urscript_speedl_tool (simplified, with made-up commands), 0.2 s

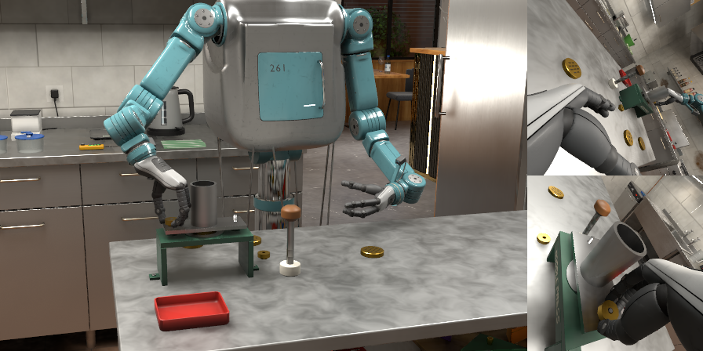R -197 423 1357, 0 100 0, 88 0 -48, 23, tips 14 27 124, 22 66 126, 4 63 126. L 225 459 1692, -99 -13 -1, 3 -31 95, 96, tips 15 12 123, 21 -106 124, 4 -106 125. Base. Camera 556, 0 23 97, 100 -1 0

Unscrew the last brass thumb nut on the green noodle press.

right: speedl(in_tool([0.002, -0.001, -0.002, -0.03, 0.01, -0.02]), a=5)
right: rq_move(187)
right: set_thumb([-0.001, -0.016, 0.001])
right: set_index([-0.003, 0.015, 0.001])
right: set_middle([-0.001, 0.015, 0.003])
left: speedl(in_tool([0.000, 0.000, 0.000, 0.00, 0.00, 0.00]), a=5)
left: rq_move(0)
left: set_thumb([0.000, 0.000, 0.000])
left: set_index([0.000, 0.000, 0.000])
left: set_middle([0.000, 0.000, 0.000])
set_base([0.000, 0.000, 0.00])
